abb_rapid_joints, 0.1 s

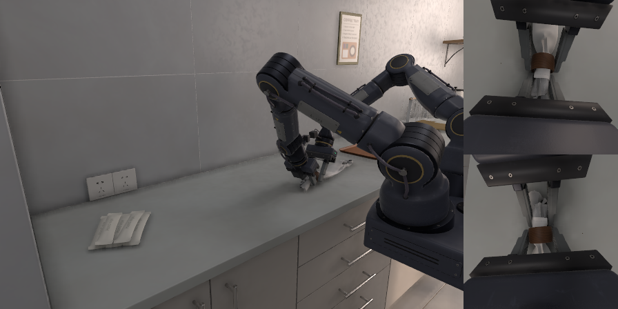R joints 10 55 24 93 -16 40 -81, 486 -28 23, -8 49 -87, 99 17 0, 45. L joints 13 54 24 103 -6 19 -75, 482 5 18, 10 -61 -79, -99 -16 0, 29. Torso joints 494. Base. Camera -206 880 430, 77 -58 -27, -60 -80 -3
T_ROB_R: MoveAbsJ [10.1,54.8,24.3,93.0,-15.9,39.8,-80.8], vmax, fine, tool0;
T_ROB_R: g_MoveTo 44.9;
T_ROB_L: MoveAbsJ [12.7,54.3,24.5,102.8,-6.5,19.3,-74.8], vmax, fine, tool0;
T_ROB_L: g_MoveTo 29.3;
Set_torso [493.9];
Set_base [0.0,0.0,0.0];

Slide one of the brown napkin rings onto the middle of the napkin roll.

T_ROB_R: g_MoveTo 35.5;
T_ROB_L: MoveAbsJ [12.4,54.0,24.3,103.2,-6.6,18.8,-74.8], vmax, fine, tool0;
T_ROB_L: g_MoveTo 15.0;
Set_base [0.0,-0.1,0.0];
